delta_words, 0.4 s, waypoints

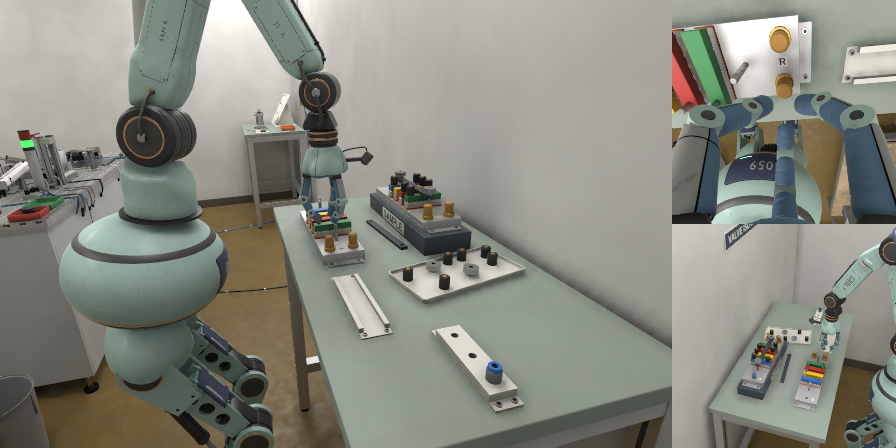R -30 280 807, 0 100 1, -36 1 -93, 24, tips 0 -20 146, 18 9 146, -17 12 147. Base. Camera 390, -2 35 94, 100 4 0

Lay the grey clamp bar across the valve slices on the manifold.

R up 6 tipaway 0 open 2t500500500i500501500m499500500 B500500500
